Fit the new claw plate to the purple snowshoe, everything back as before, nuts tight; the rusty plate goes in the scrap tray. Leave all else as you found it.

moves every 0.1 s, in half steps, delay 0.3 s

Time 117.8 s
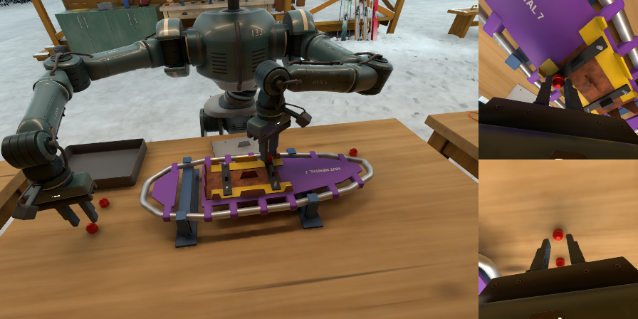C540 R400616334500600500403500476031e382551406 L514603371500600500435500424024e582560402

L500496500500434500500
L500498500500476500500
hold
hold
R508486502500500500495 L500484500
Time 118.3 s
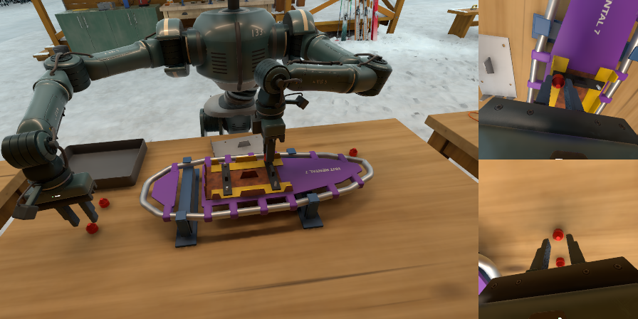C540 R400616334500600500403500476031e382551406 L514602371500600500515500401024e582560402

R521472507500500500492 L505470504500504500500
R550460516500502500500 L531470520500520500500e532466512
R579454523500504500500 L559480538500542500500e564464531
R600452528500506500500 L584494554500566500500
R610458531501506498500 L599510565502586501500
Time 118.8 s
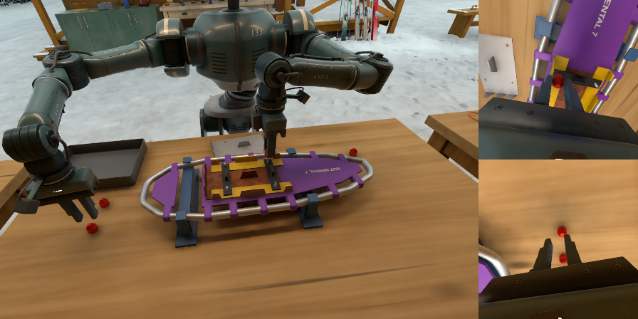C540 R402613334500600500403500476024e381550406 L515599372500600500514500401024e582559402

R611468533503506499500 L605524567502594501500
R614470532502506501500 L605530567502598501500
R613474534502506501500e541478469 L602532568503596499500
R613476534501506498500e546478468 L602534568501596498500
R615480535501506498500e553484466 L601538566500598500500
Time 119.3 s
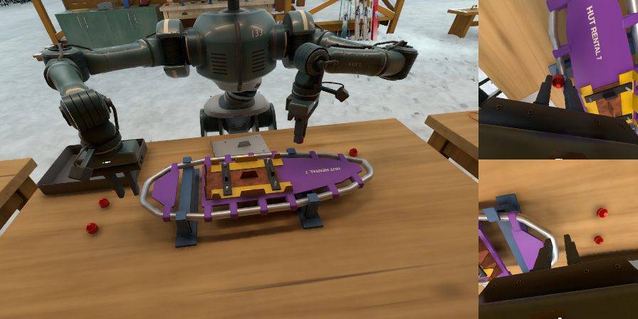C540 R432601343500600500402500482023e385545403 L541599388499600499443499418024e605557418

R616486533500504500500e562486465 L599540565502596501500
R612490531500504500500 L596542562503594499500
R607496532501506498500 L592542559500592500500
R595504526 L580542553500580500500
R577512521 L566540544500566500500
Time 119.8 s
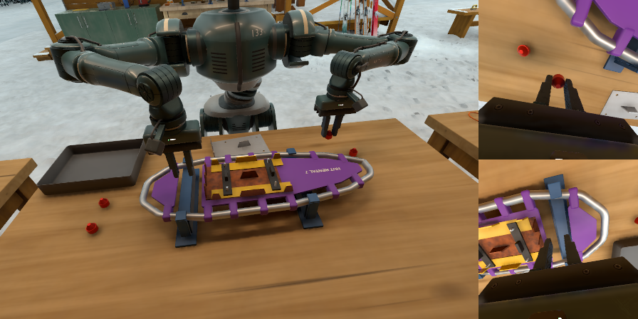C540 R464595351499600500401499487023e399540394 L569610407499600500400499496024e625558452

R548518513 L544532527500540500500
R523520507 L525524514
R508514502 L509514505
R502506501500500500500 L502504501
hold
